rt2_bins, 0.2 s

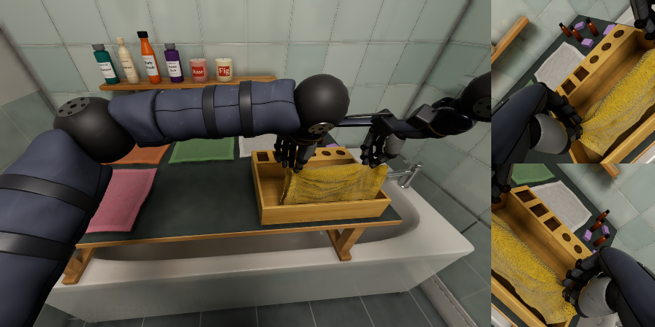R 477 -335 179, -1 -1 -100, 97 24 -1, 0, tips 18 44 123, 25 58 126, 4 57 125, -12 51 122, -28 53 109. L 471 -144 177, 1 1 -100, -98 18 -1, 0, tips 16 -43 122, 21 -59 125, 4 -59 124, -12 -54 121, -28 -56 109. Base. Head -3 39. Camera 136 -5 464, 78 -4 -63, -5 -100 0

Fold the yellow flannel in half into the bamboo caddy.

0 128 128 128 128 128 128 255 128 128 128 128 128 128 128 128 128 128 128 128 128 128 128 128 128 128 128 128 128 255 128 128 128 128 128 128 128 128 128 128 128 128 128 128 128 128 128 128 128 128
